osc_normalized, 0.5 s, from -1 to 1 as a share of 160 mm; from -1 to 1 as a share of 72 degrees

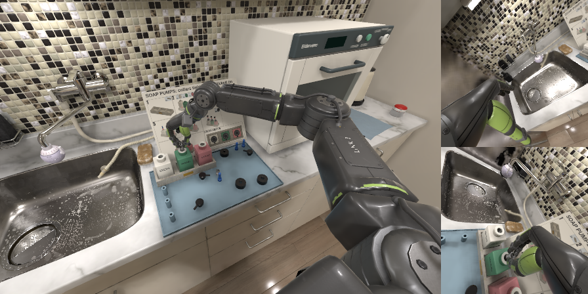R 590 -140 1000, 2 1 -100, 71 70 2, 7, tips 15 33 124, 24 55 126, 7 55 125, -10 42 57, -22 41 53. L 364 423 1268, 0 0 -100, -100 0 0, 96, tips 15 12 123, 21 -106 124, 4 -106 125, -13 -107 122, -28 -104 102. Base. Head -28 41. Camera 97 -38 1406, 66 -36 -66, -47 -88 0

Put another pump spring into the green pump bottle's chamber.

[0.001, -0.001, -0.083, 0.006, -0.021, 0.000, 1.00, 0.000, 0.000, 0.000, 0.000, 0.000, 0.000, 0.000, 0.000, 0.000, 0.000, 0.000, 0.000, 0.000, 0.000, 0.000, -0.002, -0.002, 0.001, 0.000, 0.000, 0.000, -1.00, 0.000, 0.000, 0.000, 0.000, 0.000, 0.000, 0.000, 0.000, 0.000, 0.000, 0.000, 0.000, 0.000, 0.000, 0.000, 0.000, 0.000, 0.000, 0.000, 0.000]
